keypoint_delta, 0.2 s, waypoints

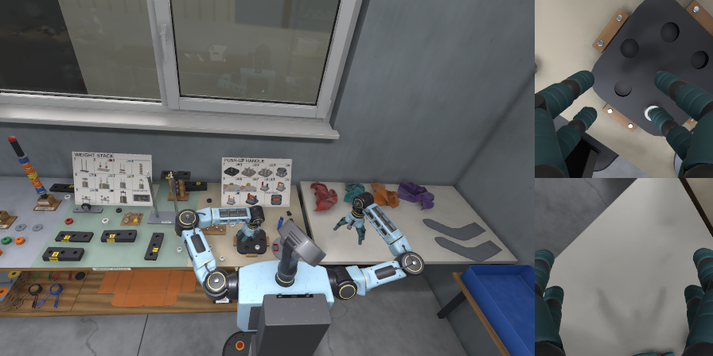R 508 1029 873, 0 100 -1, -81 0 59, 112, tips 19 -66 131, 19 66 131, -19 66 131, -19 -66 131. L 11 1140 895, -16 97 19, 74 -1 68, 49, tips 19 33 131, 19 -32 131, -19 -33 131, -19 33 131. Base. Camera 1236, 7 64 77, 99 -10 0

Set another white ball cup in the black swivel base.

R499500500501499500501500500t500500500i500500500m500500500r500500500 L400511505549507453525508470t500500500i500500500m500500500r500500500 B500500500
